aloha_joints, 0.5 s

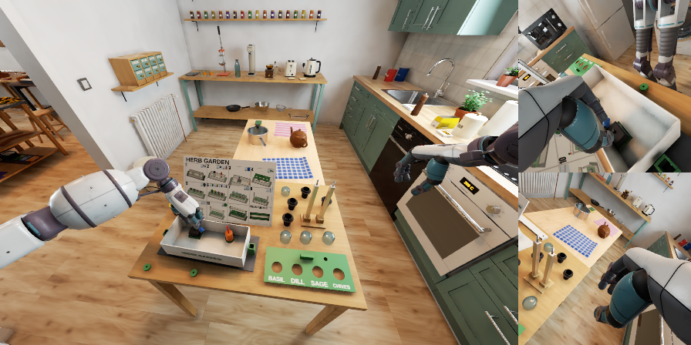R joints 103 85 -84 122 73 -60 31, 597 -404 344, 0 0 -100, 98 18 0, 35, tips 21 30 153, 34 85 155, 9 86 154. L joints 48 63 -44 102 103 -81 -82, 528 333 96, 0 0 -100, 31 95 0, 10, tips 21 -37 153, 23 -81 155, 9 -54 92. Torso joints 529. Base. Camera 161 10 714, 75 9 -65, 12 -99 0
[0.842, 1.103, -0.771, 1.788, 1.798, -1.406, -1.433, 0.09, 0.021, -0.037, 0.153, 0.023, -0.081, 0.155, 0.009, -0.054, 0.092, 1.790, 1.479, -1.460, 2.131, 1.280, -1.055, 0.546, 0.29, 0.021, 0.030, 0.153, 0.034, 0.085, 0.155, 0.009, 0.086, 0.154, 0.529, 0.000, 0.000, 0.000]

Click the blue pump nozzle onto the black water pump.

[0.842, 1.103, -0.771, 1.787, 1.798, -1.406, -1.434, 0.04, 0.021, -0.040, 0.154, 0.024, -0.075, 0.155, 0.009, -0.054, 0.093, 1.790, 1.479, -1.460, 2.131, 1.280, -1.055, 0.546, 0.30, 0.021, 0.030, 0.153, 0.034, 0.085, 0.155, 0.009, 0.086, 0.154, 0.529, 0.000, 0.000, 0.000]
